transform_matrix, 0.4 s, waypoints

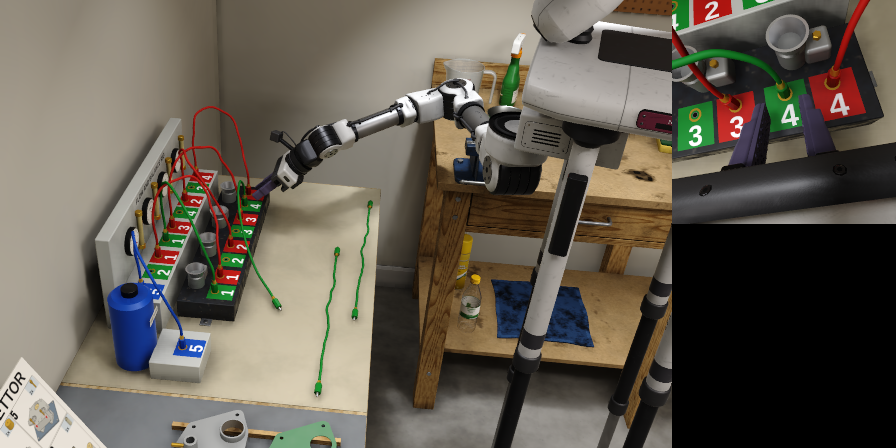R 848 -38 91, 70 19 -69, 24 -97 -2, 29. Base. Camera 166 1473 1087, 25 -80 -55, -94 -33 5
matrix: 0.676 0.243 0.695 0.848 0.153 -0.970 0.190 -0.038 0.721 -0.022 -0.693 0.091; gripper: 0.029
base: 0.000 0.000 0.000

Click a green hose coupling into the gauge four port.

matrix: 0.856 0.148 0.495 0.789 0.056 -0.979 0.195 -0.030 0.514 -0.140 -0.846 0.139
